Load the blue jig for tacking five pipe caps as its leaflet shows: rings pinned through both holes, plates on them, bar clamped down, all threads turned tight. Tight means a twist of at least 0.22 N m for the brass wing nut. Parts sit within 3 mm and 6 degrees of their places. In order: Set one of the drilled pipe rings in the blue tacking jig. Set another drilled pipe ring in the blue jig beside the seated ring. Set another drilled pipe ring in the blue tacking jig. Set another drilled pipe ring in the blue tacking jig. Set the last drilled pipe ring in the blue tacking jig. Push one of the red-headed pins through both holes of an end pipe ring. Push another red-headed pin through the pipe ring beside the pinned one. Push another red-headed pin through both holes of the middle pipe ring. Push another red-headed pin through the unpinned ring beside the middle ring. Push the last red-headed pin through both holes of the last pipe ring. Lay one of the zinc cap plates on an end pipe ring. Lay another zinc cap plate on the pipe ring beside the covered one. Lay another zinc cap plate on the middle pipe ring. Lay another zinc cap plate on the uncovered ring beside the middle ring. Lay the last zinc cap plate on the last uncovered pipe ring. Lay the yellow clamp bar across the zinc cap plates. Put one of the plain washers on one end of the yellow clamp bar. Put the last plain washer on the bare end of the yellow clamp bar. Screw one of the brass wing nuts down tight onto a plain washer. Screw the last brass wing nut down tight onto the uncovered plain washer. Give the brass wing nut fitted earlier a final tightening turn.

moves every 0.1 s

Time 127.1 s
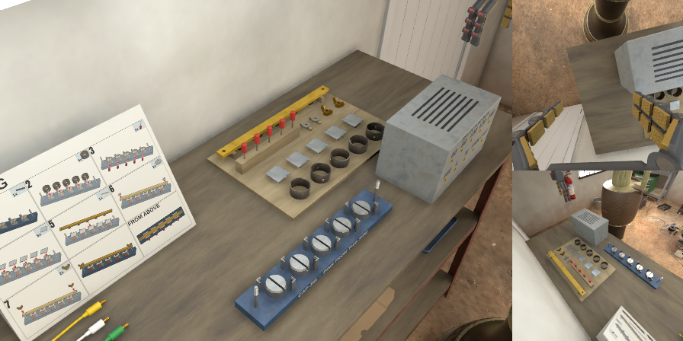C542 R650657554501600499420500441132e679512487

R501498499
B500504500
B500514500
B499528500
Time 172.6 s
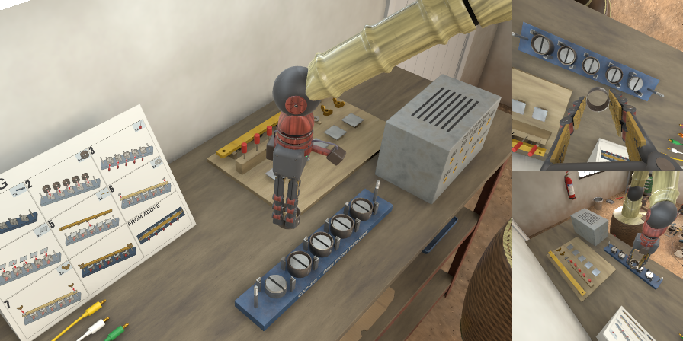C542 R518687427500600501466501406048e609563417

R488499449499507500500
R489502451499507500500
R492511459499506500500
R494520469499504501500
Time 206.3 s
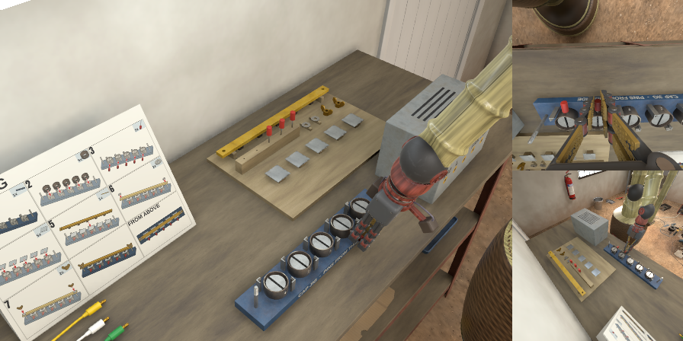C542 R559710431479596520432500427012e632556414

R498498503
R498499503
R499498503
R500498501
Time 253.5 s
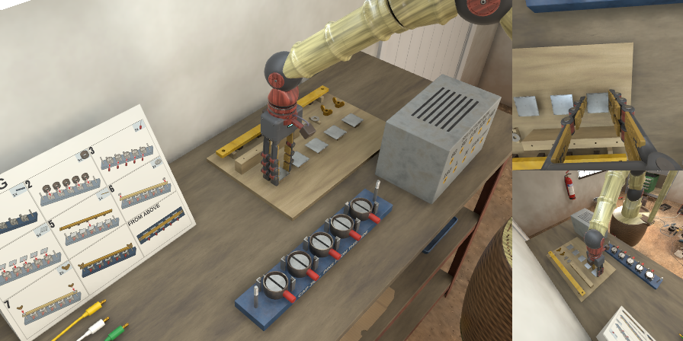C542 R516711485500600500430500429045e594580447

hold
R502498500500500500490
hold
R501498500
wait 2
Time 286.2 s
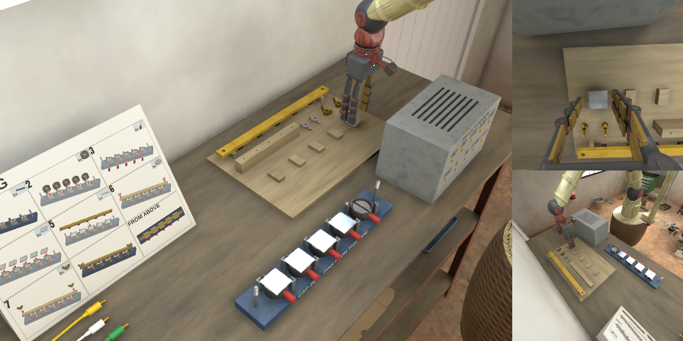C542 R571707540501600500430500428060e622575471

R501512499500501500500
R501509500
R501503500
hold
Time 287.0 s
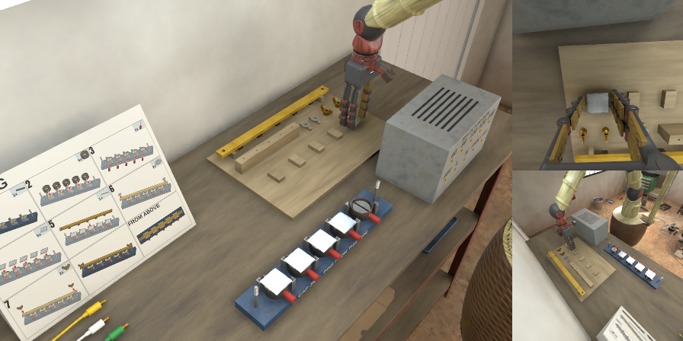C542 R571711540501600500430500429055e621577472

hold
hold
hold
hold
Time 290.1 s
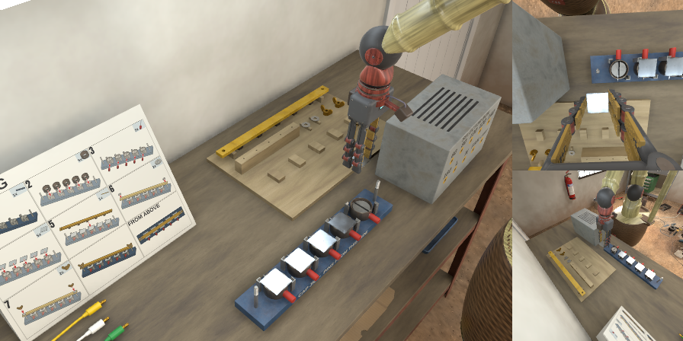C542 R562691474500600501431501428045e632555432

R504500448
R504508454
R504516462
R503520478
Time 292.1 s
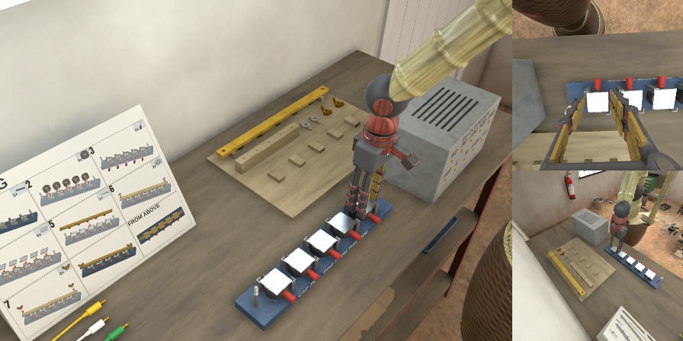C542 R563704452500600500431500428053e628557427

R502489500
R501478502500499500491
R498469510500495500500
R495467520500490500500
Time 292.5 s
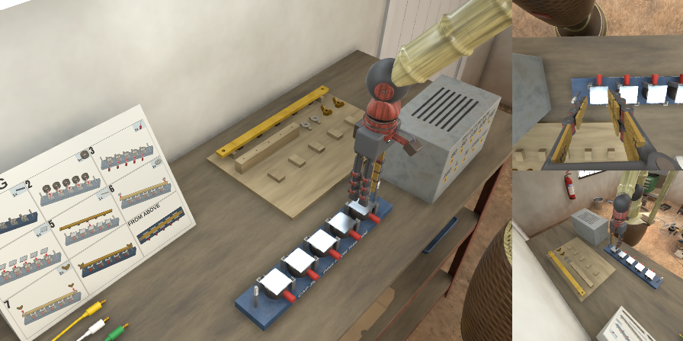C542 R563695455500600500434500424044e633554425

R489475534500485500500
R486488544500480500500
R484496550500478500500
R484498551501477500500
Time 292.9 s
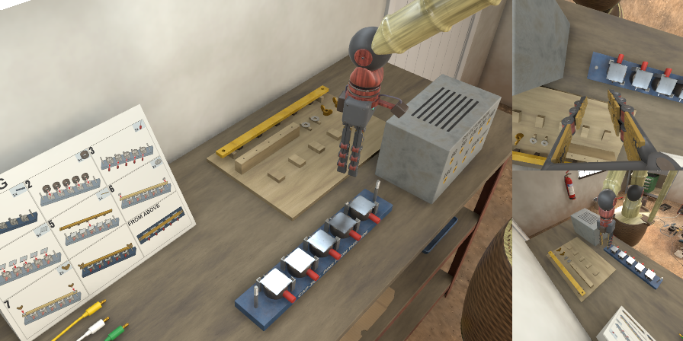C542 R555691474500600499459499409044e629556432

R485498551501477500500
R486498550501477500500
R485498550501477501500
R484498550502477501500
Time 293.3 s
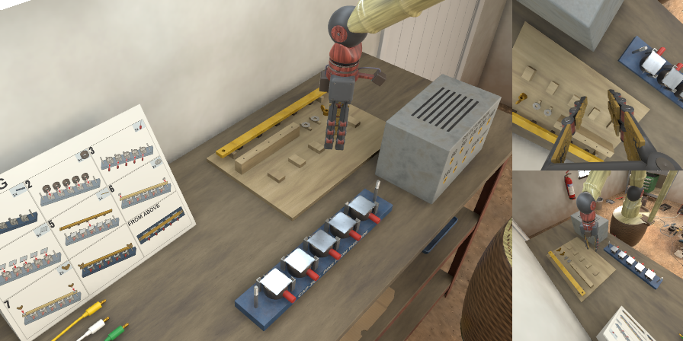C542 R549690493501600499488499401044e620562444

R485499550502477501500
R484498550501477501500
R485498550501477501500
R485498550501477501500
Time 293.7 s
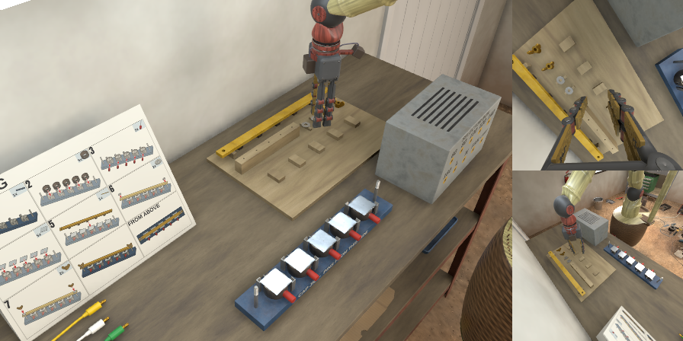C542 R541690518500600499527499404044e613570456

R485499549501477500500
R484499549502477500500
R484499549502477501500
R485501548501478501500
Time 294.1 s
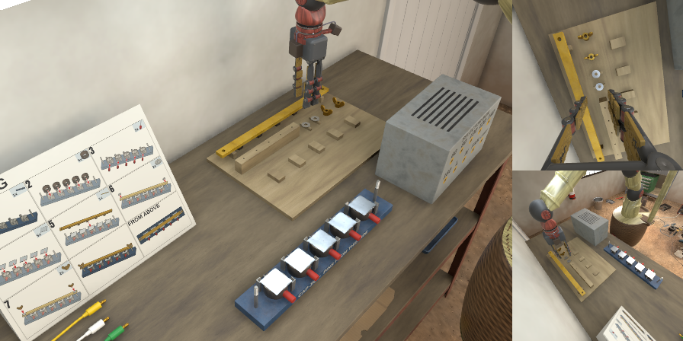C542 R533691539501600499558499418044e605582469

R488511541501481501500
R491521531501485501500
R496523517501492501500
R499518506501497501500
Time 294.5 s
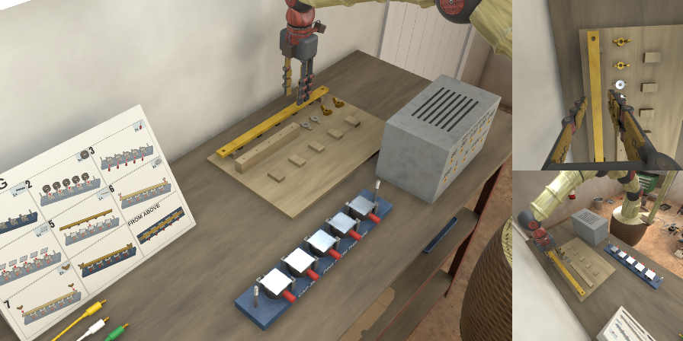C542 R529700551501600499572499430044e600596479

R501508500
R502502498
hold
R501499499
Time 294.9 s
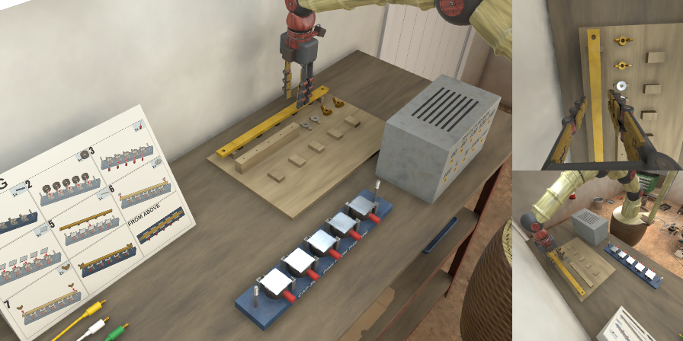C542 R529701551500600500572500430044e600597479

R499499499500500500494
R494500493
R487501486
R479503477500501500500
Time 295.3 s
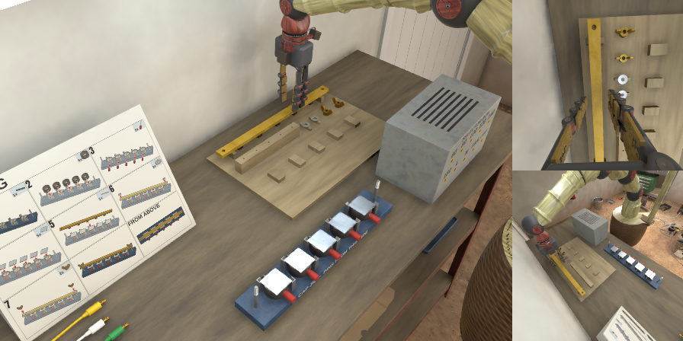C542 R525702547500600500572500430043e598598478

R474505473
R478509478
R487511486
R496513494
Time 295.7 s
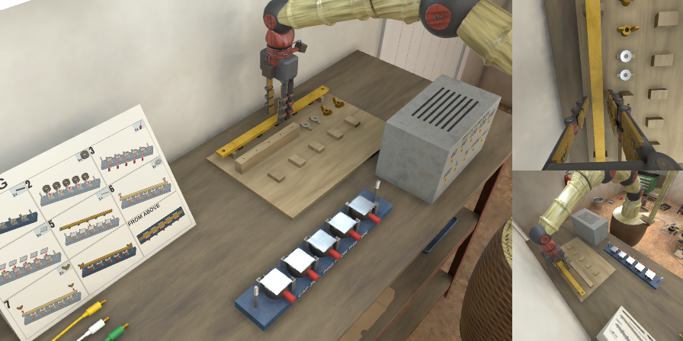C542 R516707538501600500571500430038e593601474

R501513498
R502508500
hold
R501497499500500500500
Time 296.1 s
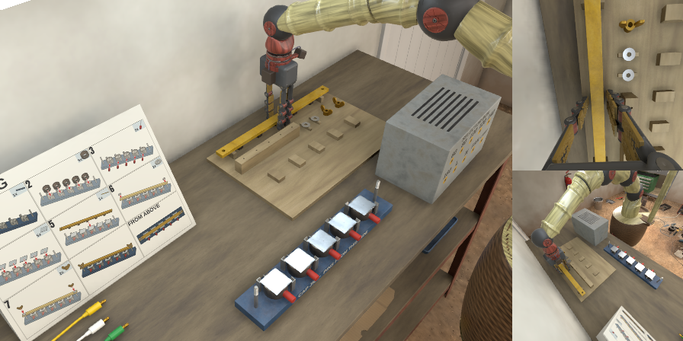C542 R516711539500600500571499430038e592603475

R501497499500500500476
hold
hold
R502498500
hold
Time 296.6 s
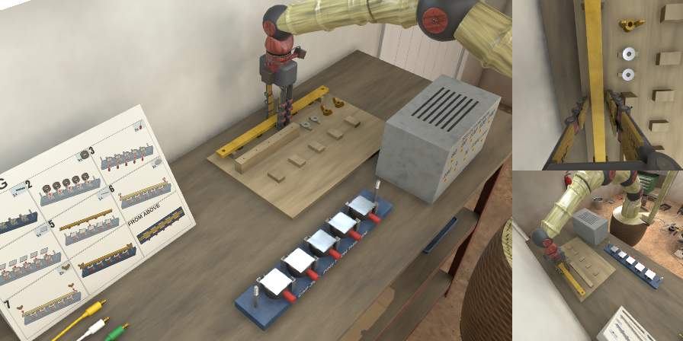C542 R516710538501600500571499430034e592603475

hold
hold
hold
hold
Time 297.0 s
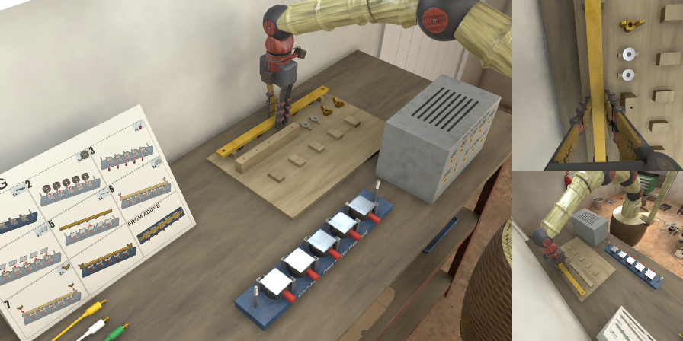C542 R516710538501600500571499430024e592603475

hold
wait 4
R502498499
hold
hold
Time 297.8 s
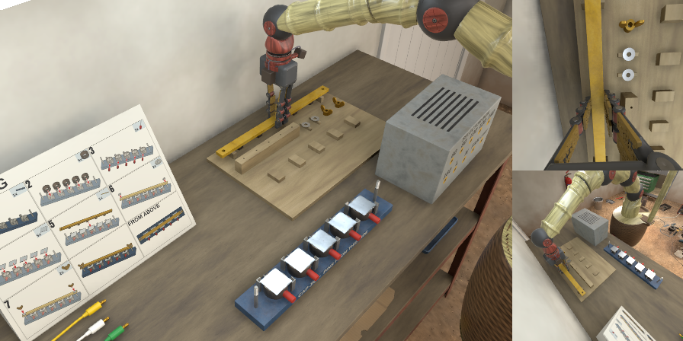C542 R516710538501600500571499430024e592602475

R502487499
R502476498
R501459497
R503448492
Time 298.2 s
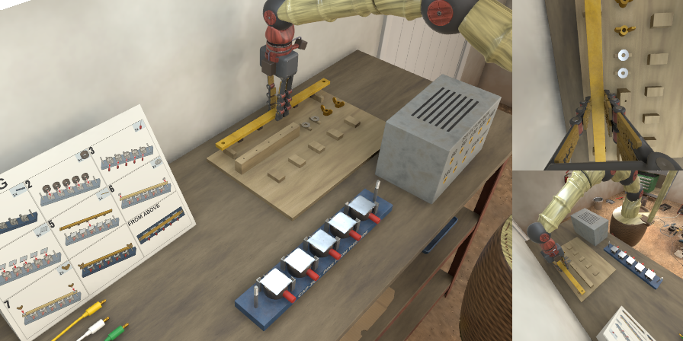C542 R516701537501600500571499430024e593598473

R506454479
R508467465
R509483454
R508490451
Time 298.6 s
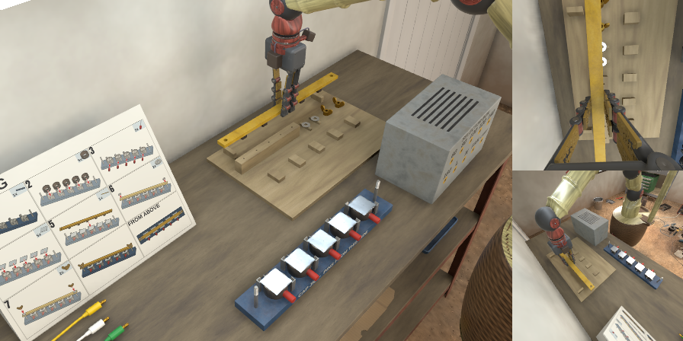C542 R520690522500600500571500430024e599584463

R510495449
R511495449
R511495449
R510494449
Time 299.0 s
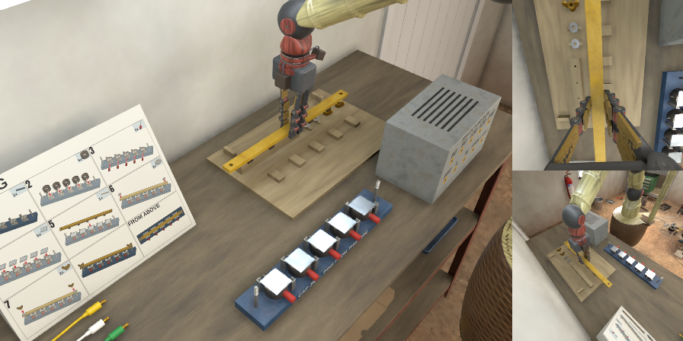C542 R524690500500600500571500430024e604574451

R510495449
R510495449
R510496449
R510495449
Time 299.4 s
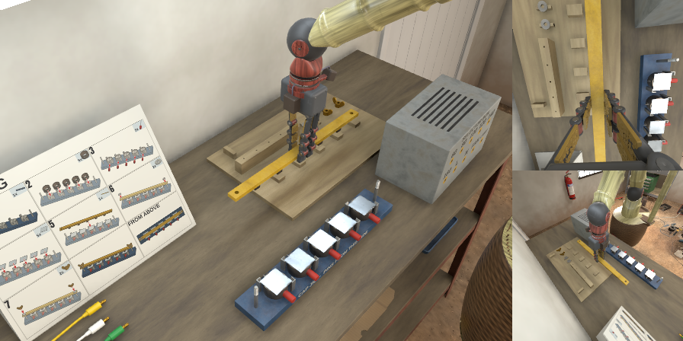C542 R528690478500600500571500430024e609567440

R510495449499499500500
R510495449
R510495449
R511495448
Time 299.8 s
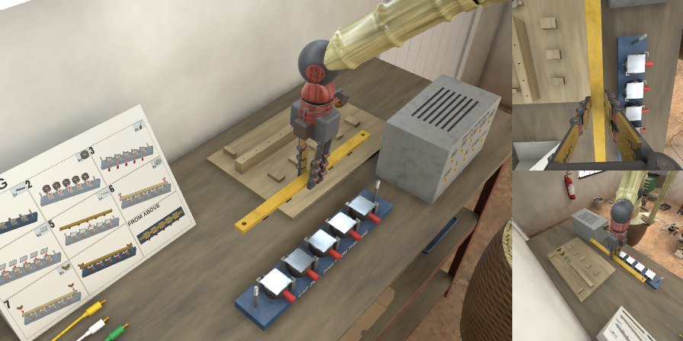C542 R531690459500600500571500430024e614562430

R510495448
R510495449
R510497451
R509498456
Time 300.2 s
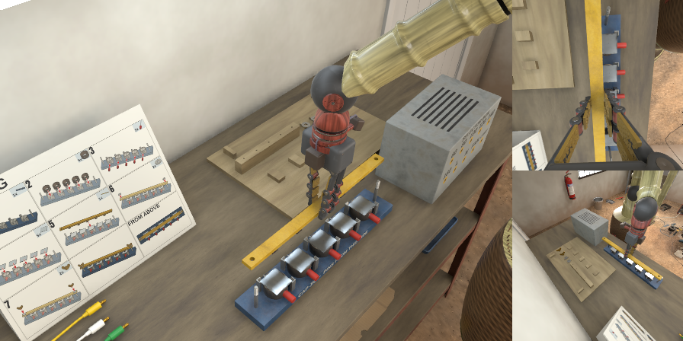C542 R536691434500600501571500430024e619558420

R507500468
R504500482
R502500493
hold
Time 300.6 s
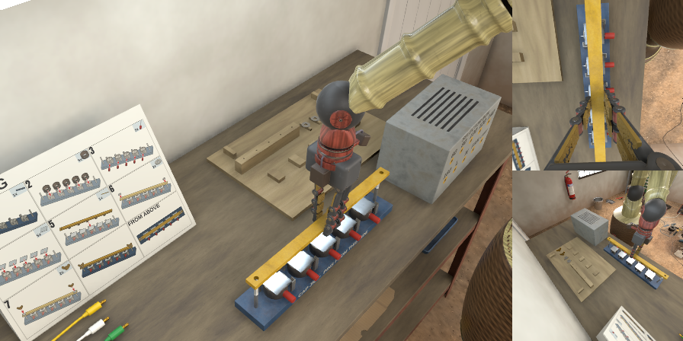C542 R537692427500600500572500430024e620558417

hold
R502495500
hold
R502497500
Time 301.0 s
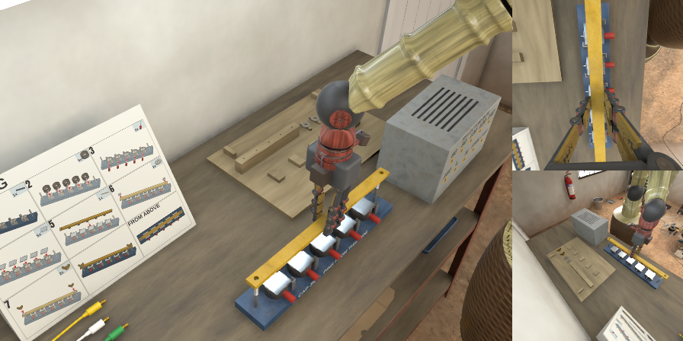C542 R537692427500600500572500430024e620558417

R501500500500499500500
R501501500
R501501500
R501501500
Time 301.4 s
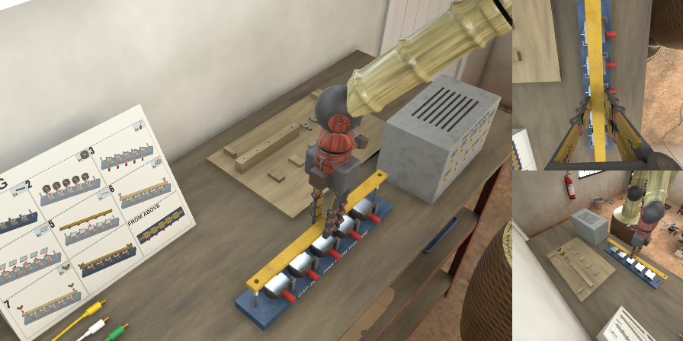C542 R537695427501600500572499431024e619559417

R502501500
R502500500
R501500500
R501501500
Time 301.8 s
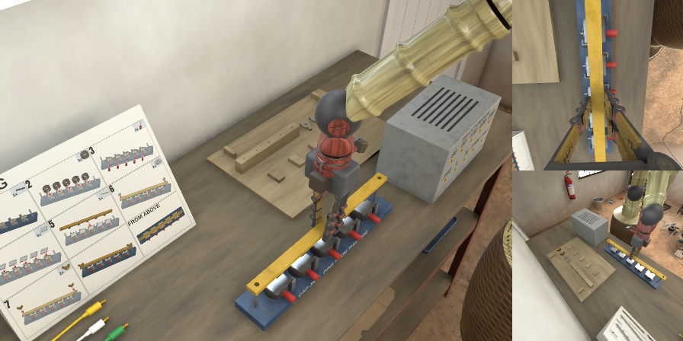C542 R537697428501600500572499431024e617560418

R501501500
R501501500
R502500500
R502500500
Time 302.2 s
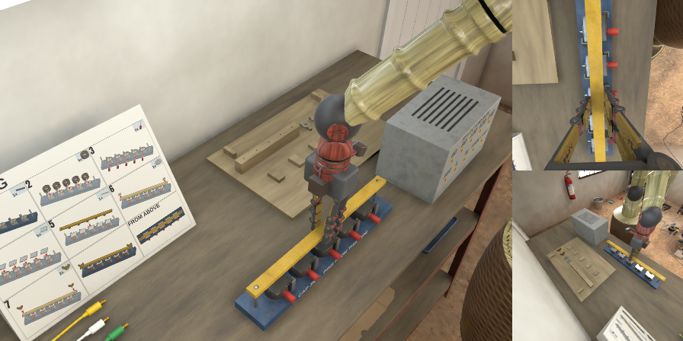C542 R537699428500600500572499431024e616561418

R502501500
R501501499
R501501499
R501500500
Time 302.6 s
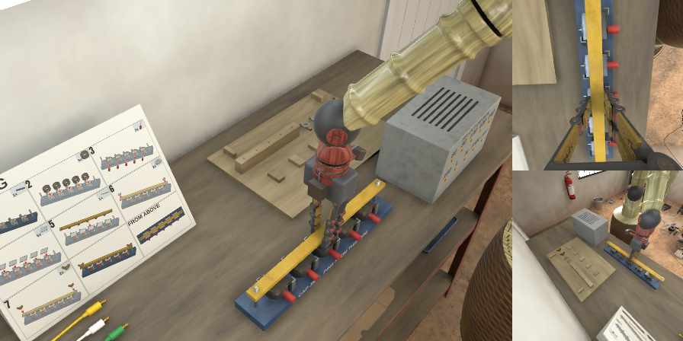C542 R537702427501600500572499431024e615562418

R502500500
R502498500
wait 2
R501495500
hold
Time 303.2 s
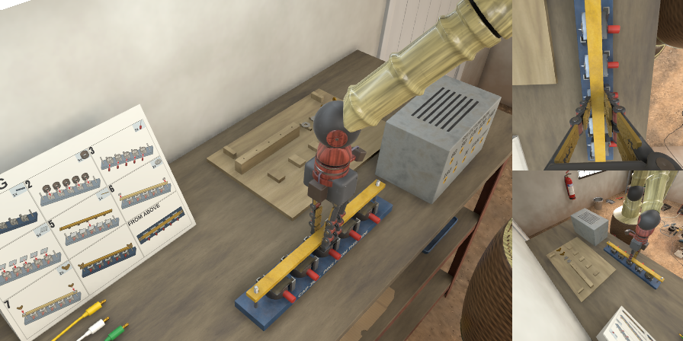C542 R537702428501600500572499431024e614562418

hold
hold
R501498500500500500510
R501498500500500500508
hold
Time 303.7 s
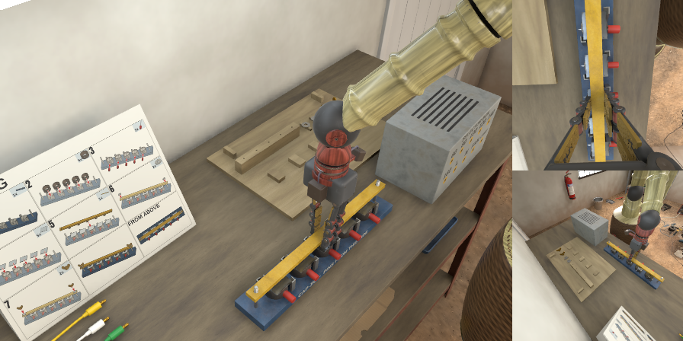C542 R537702428501600500572499431024e614562418

hold
R502499499
hold
hold
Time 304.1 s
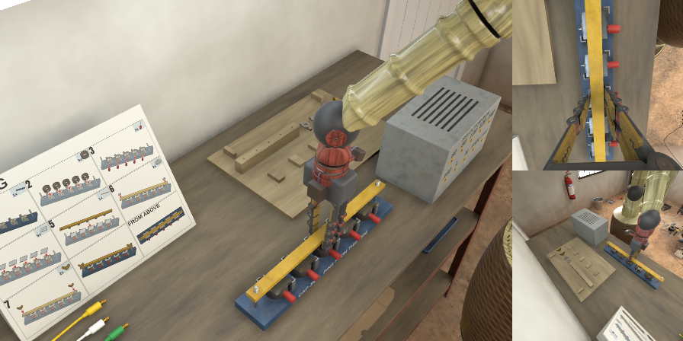C542 R537702428501600500572499431032e614562418

hold
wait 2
R502490500
R502482502501500501508
R502478510501504501500
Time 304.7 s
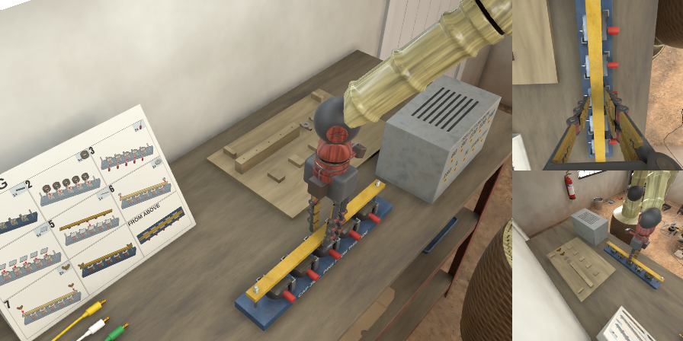C542 R537699428500600500572500431032e616560418

R504481520500508500500
R503488536500514500500
R504494548500519500500
R505498553500521500500
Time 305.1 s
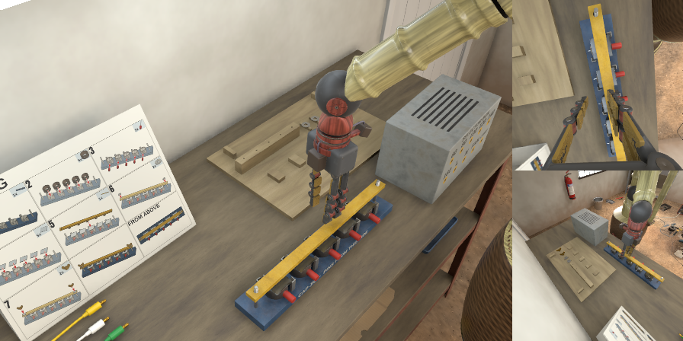C542 R538694439500600500561500421040e618559423

R505498554500521500500
R506498553501521500500
R506498553501521500500
R505498553501521500500
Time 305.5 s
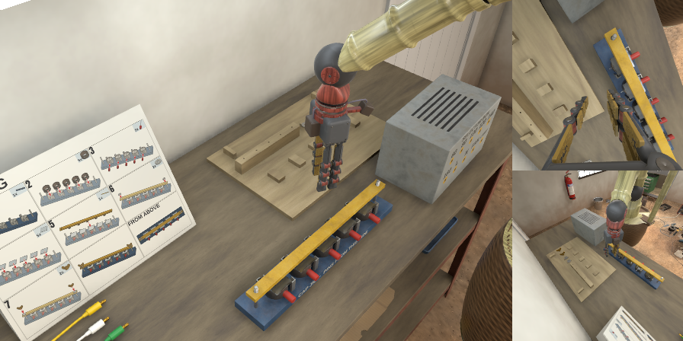C542 R539694465500600499529499404040e617561432

R505499554501521500500
R505498554501521500500
R506498553501521500500
R506498553501521500500
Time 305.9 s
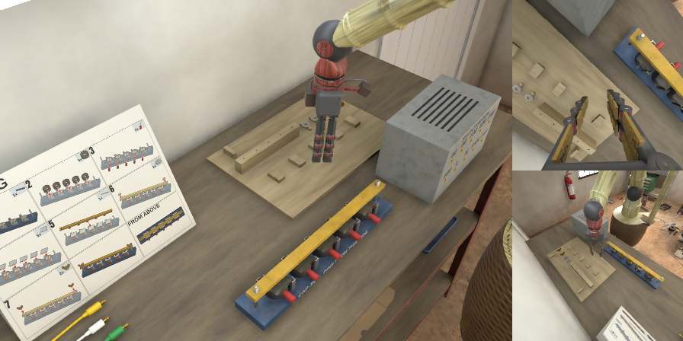C542 R541694488500600499498499400040e615565443

R505498553501522500500
R505498554501521500500
R505499553501521500500
R505498553501521500500
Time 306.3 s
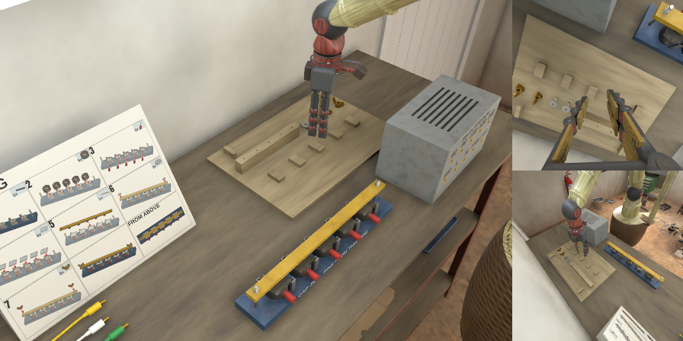C542 R542694512500600499467499406040e613571455

R505498553501521500500
R505500553501521500500
R505503551501520500500
R505514542501517500500
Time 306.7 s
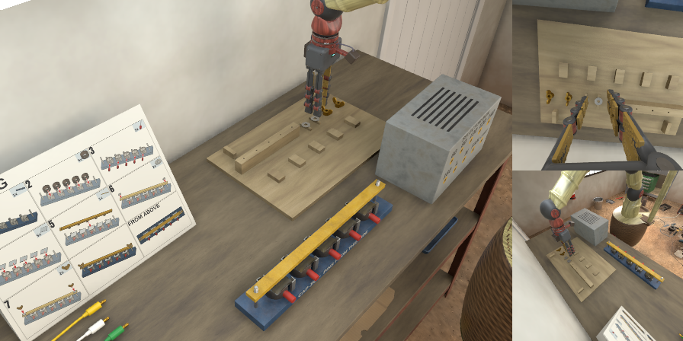C542 R543695534501600499439500421040e610579468

R504524530501512501500
R503526515501507500500
R501519505
R501509499
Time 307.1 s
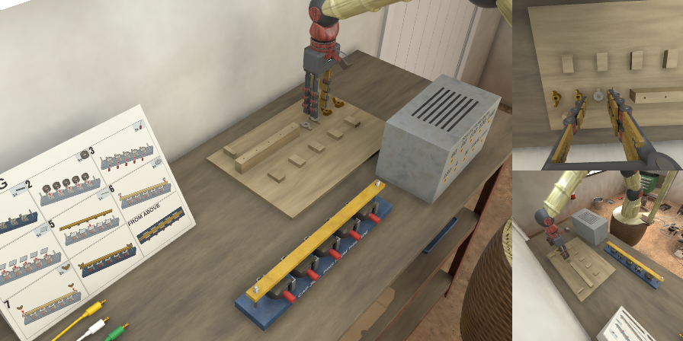C542 R544705543501600499430500429040e608587475

R502502498
hold
hold
hold
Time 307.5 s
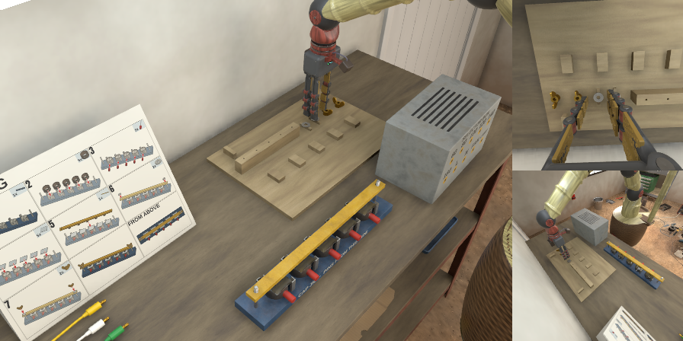C542 R544706543501600500430501429040e608587474

hold
hold
R500499499
hold
hold
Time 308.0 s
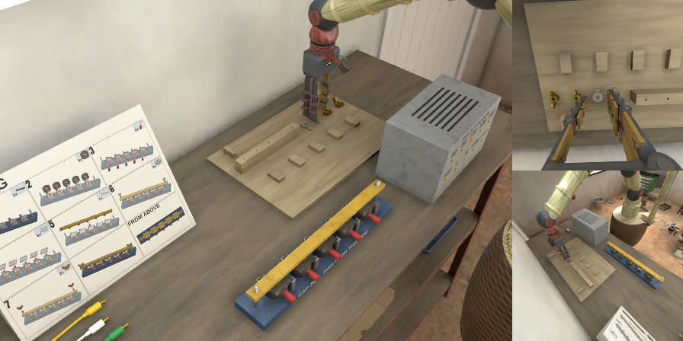C542 R544706543501600500430501428040e607587475

hold
R502503501500500501490
R502508502
R502511501
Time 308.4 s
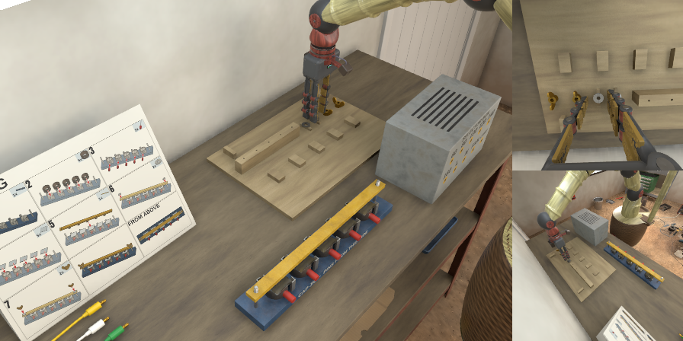C542 R544709544500600500430500428039e607588475

R501509500
R501504499
hold
hold
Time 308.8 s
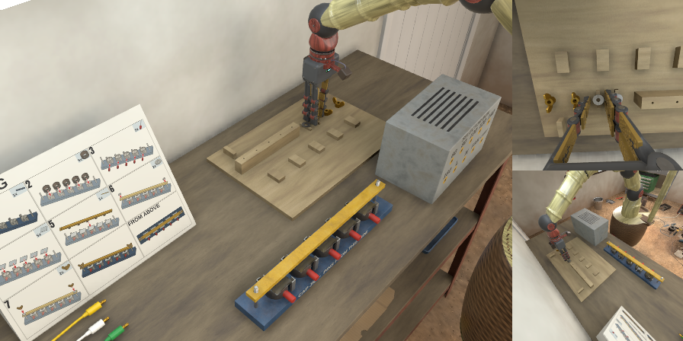C542 R544711543500600500430500428030e607590476

R502498500500500501486
hold
hold
hold
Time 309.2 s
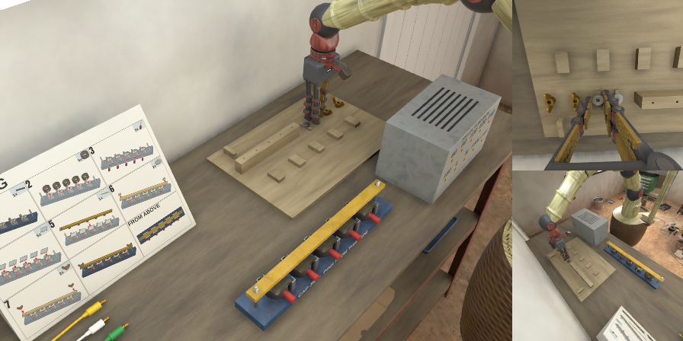C542 R544711544500600500430500428022e607589476

hold
R501498499501500500493
hold
R501498499500500500500
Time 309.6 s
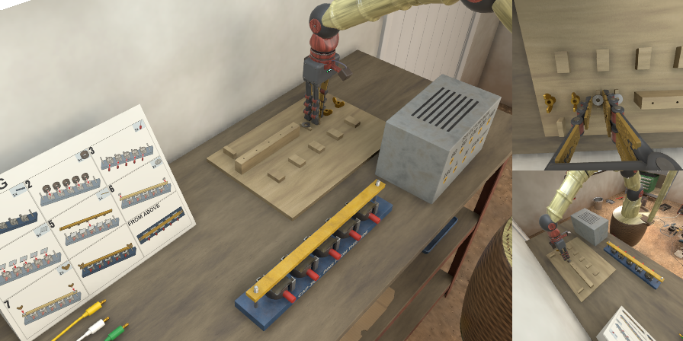C542 R544711543500600501430500428021e607589476

hold
hold
R502489500
R502477499
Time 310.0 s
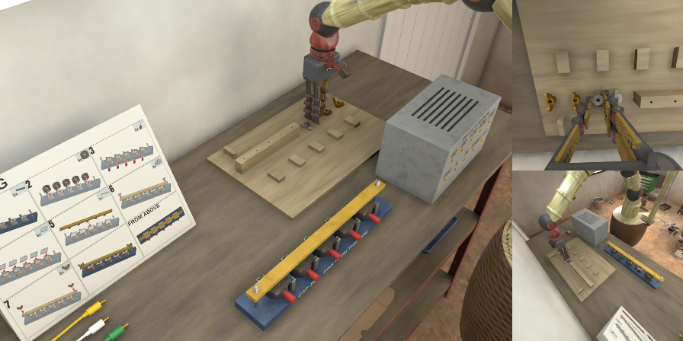C542 R544710543500600500430500428021e607589475

R503462495
R505456488
R509461476
R513473464
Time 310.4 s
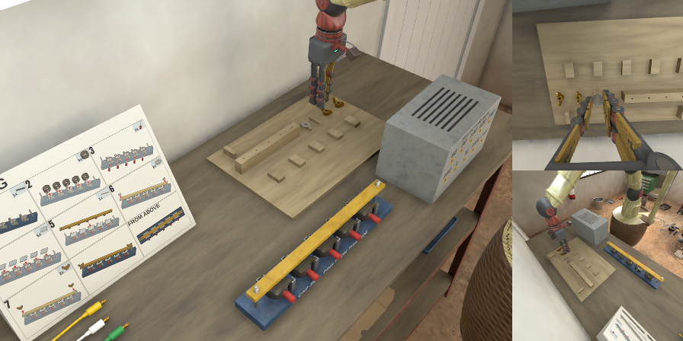C542 R546693536499600501430500428021e612578469

R516487456
R518495452
R519500449
R518499449
